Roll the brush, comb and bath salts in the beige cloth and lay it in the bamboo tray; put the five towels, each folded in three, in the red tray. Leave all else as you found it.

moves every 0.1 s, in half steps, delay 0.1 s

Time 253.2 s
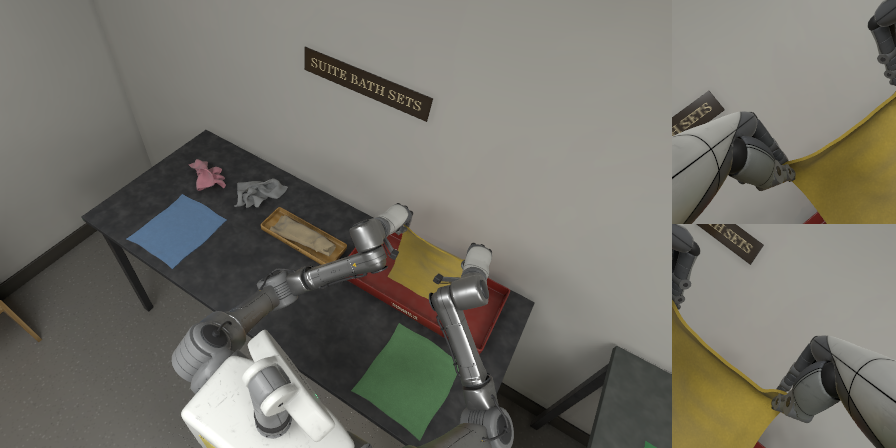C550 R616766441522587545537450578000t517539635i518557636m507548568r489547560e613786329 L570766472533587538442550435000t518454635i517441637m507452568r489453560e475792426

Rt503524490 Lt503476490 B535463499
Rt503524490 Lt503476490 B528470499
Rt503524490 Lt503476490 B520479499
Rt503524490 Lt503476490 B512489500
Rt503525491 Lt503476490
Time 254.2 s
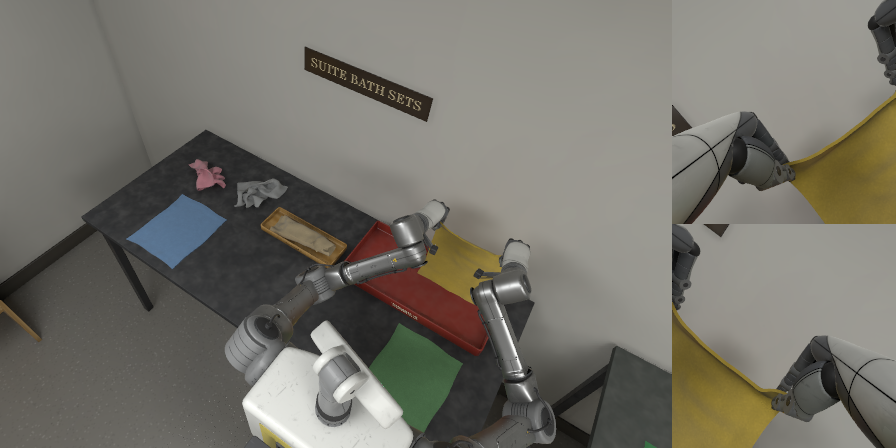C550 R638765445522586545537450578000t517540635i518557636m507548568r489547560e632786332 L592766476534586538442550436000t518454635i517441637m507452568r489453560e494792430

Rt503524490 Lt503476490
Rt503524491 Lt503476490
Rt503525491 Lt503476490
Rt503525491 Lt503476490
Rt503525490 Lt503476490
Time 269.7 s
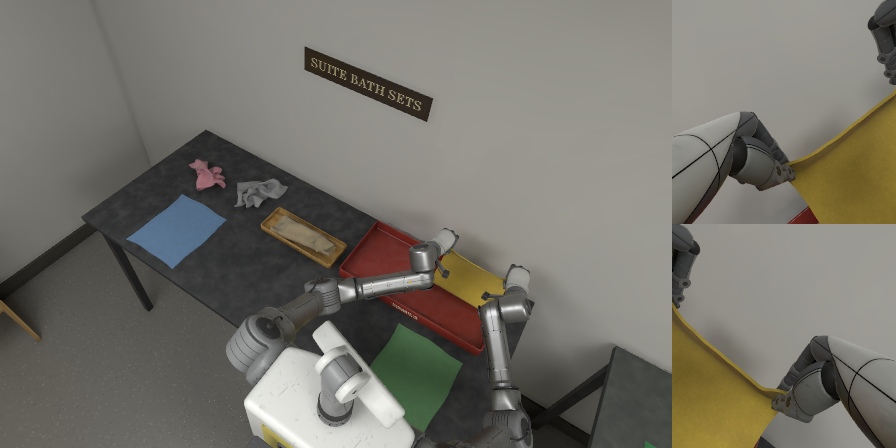C550 R660813457521587544538451579000t517539635i518557636m507548568r489547560e623801329 L613813488532587537442549435000t518454635i517441637m507452568r489453560e499797423

R515520525t503525491 L515522525t503476490
R513522524t503524490 L513524524500500500500t503476490
R513524524500500500500t503524490 L512526522t503476490
R512528522t503524490 L513526521500500500500t503476490
R515528519t503524490 L512530520t503476490
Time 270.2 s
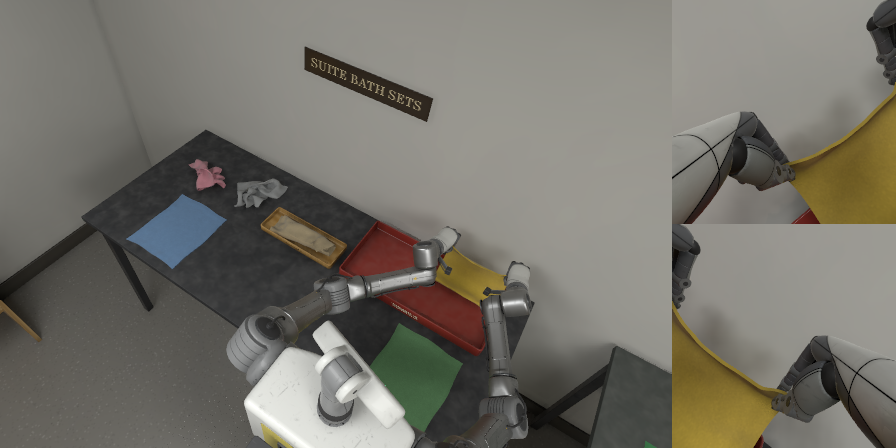C550 R665820464521588543538452579000t517539635i518557636m507548568r489547560e621798337 L618820495532588536441548435000t518454635i517441637m507452568r489453560e506793422

R510528515500500500500t503525490 L510530515t503476490
R509524514t503525491 L507524515500500500500t503476490
R504522510t503525491 L504520510t503476490
R502516507t503525490 L502514507t503476490
R502510504499502499500t503524490 L500512503t503476490
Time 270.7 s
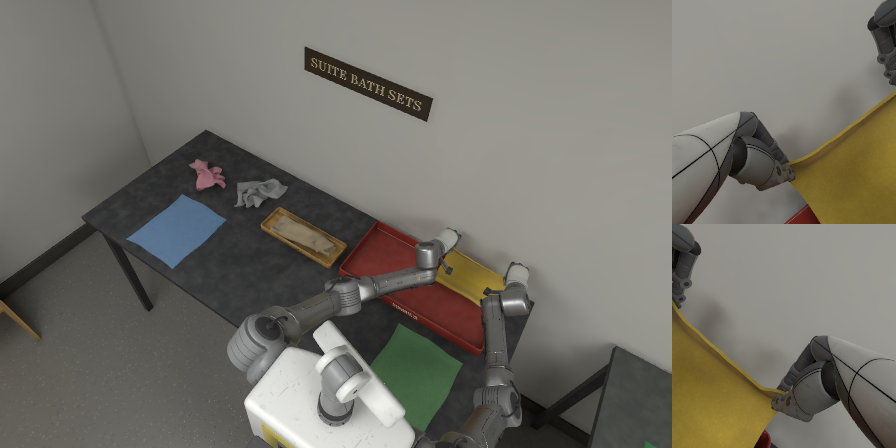C550 R668827468520588543538453580000t517540635i518557636m507548568r489547560e617796343 L621827499531588535441547435000t518454635i517441637m507452568r489453560e514789419

R500506503t503524490 L499508501t503476490
R499504501500500500500t503524490 L497502500499500501500t503476490
Rt503525490 Lt503476490
Rt503525491 L494494497500500500500t503476490
Rt503525491 Lt503476490
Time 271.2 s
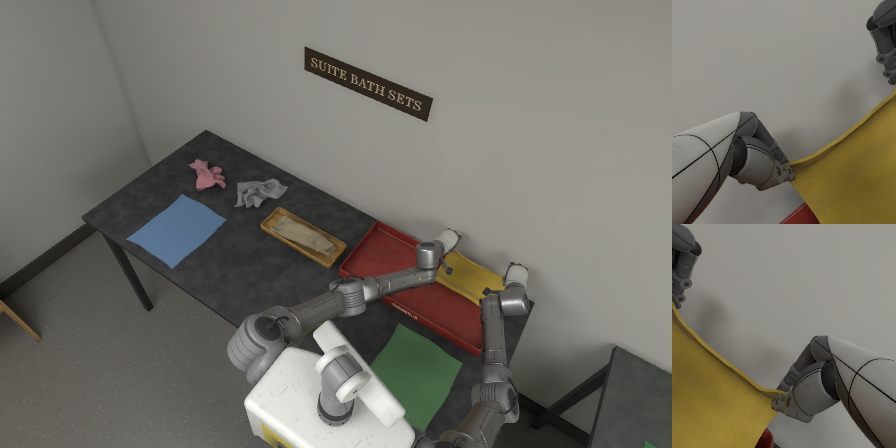C550 R668829469521588543538453580000t517539635i518557636m507548568r489547560e616795346 L622829500531588535441547434000t518454635i517441637m507452568r489453560e518787418

Rt503525490 L494496497t503476490
Rt503525490 Lt503476490
Rt503524490 Lt503476490
Rt503524490 Lt503476490
Rt503524490 Lt503476490
Rt503525490 Lt503476490
Rt503525491 Lt503476490
Rt503525491 Lt503476490
Rt503525490 Lt503476490
R497496497t503524490 Lt503476490
Rt503524490 Lt503476490
Rt503524490 Lt503476490
Rt503525490 Lt503476490
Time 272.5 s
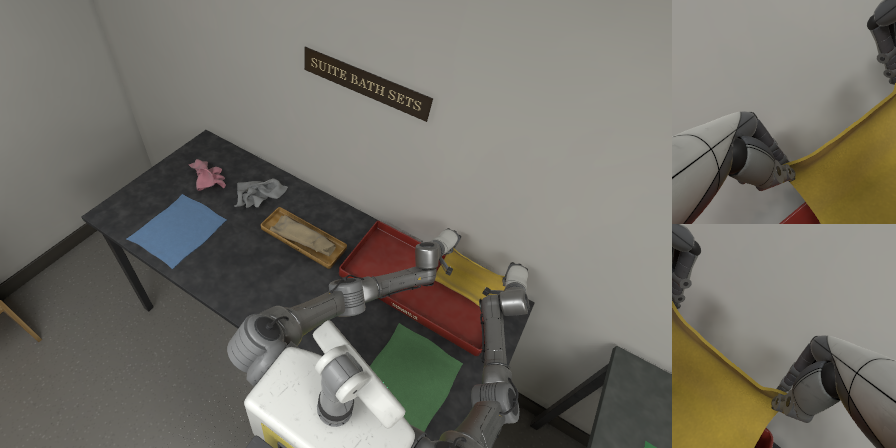C550 R668829469521588543538453580000t517539635i518557636m507548568r489547560e616795346 L622829500531588535441547434000t518454635i517441637m507452568r489453560e517787418

R496498496t503525491 L494498494t503476490
R494502494t503525491 L491500492t503476490
R490508488t503525490 L488506486501500499500t503476490
R484512482503500500500t503524490 L484512482503500497500t503476490
R481518476504500498500t503524490 L481520476503500497500t503476490
R481524474504500498500t503524490 L478522474503500497500t503476490
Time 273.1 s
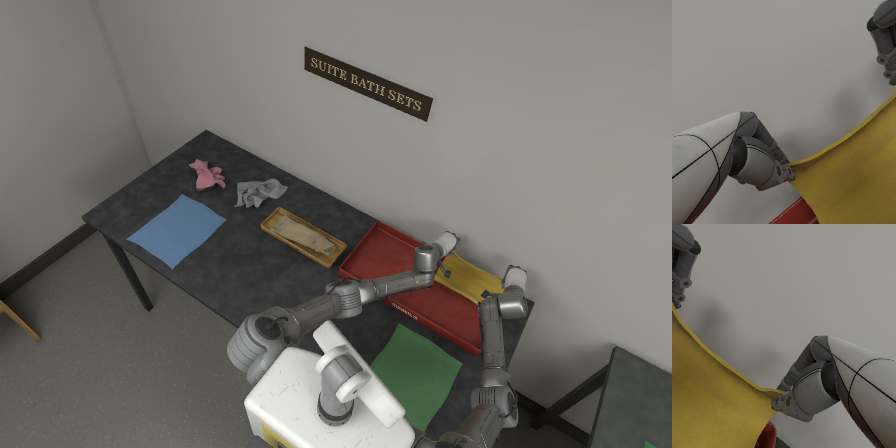C550 R666832466521588543538452579000t517539635i518557636m507548568r489547560e615800341 L620832498532588536441548435000t518454635i517441637m507452568r489453560e513793417

R480526472503500497500t503525491 L477526472503500497500t503476490
R480526472506500497500t503525491 L477528472504500496500t503476490
R480528472506500497500t503525491 L480528472504500496500t503476490e479530488
R482528472506500497500t503524490 L480528472504500496500t503476490e479528488
R481530474507500496500t503524490 L480530472506500494500t503476490e481528482
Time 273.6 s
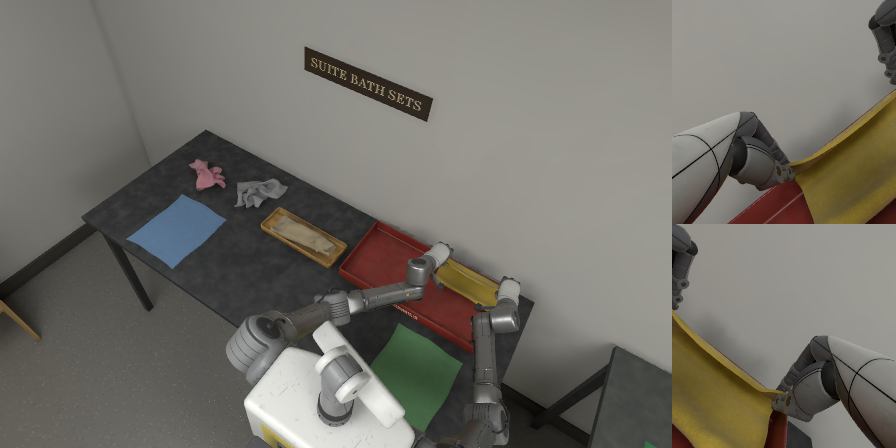C550 R662838460522586546537448577000t517540635i518557636m507548568r489547560e611808335 L616838491534586539443552436000t518454635i517441637m507452568r489453560e506801415

R481532474508500497500t503524490 L480530472507500493500t503476490
R481528476507500496500t503524491 L481528476506500494500t503476490
R485522481507500496500t503524491 L485522481504500496500t503476490
R491516486506500497500t503524491 L488516486504500496500t503476490
R493512490t503524491 L491508489t503476490
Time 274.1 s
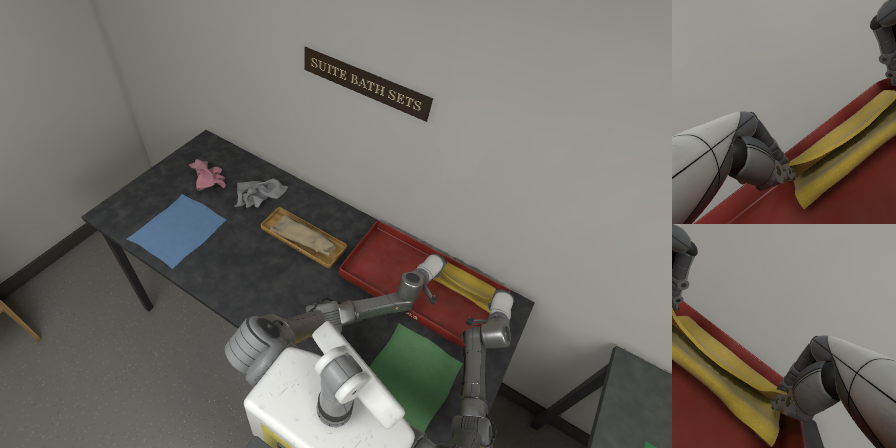C550 R658846454525582552535443574000t517540635i518557636m507548568r489547560e603816329 L612846486538582543446557439000t518454635i517441637m507452568r489453560e501808410

Rt503524491 L494502494t503476490
Rt503524491 Lt503476490
R497498497t503524491 Lt503476490
Rt503524491 L497496497t503476490
Rt503524491 Lt503476490
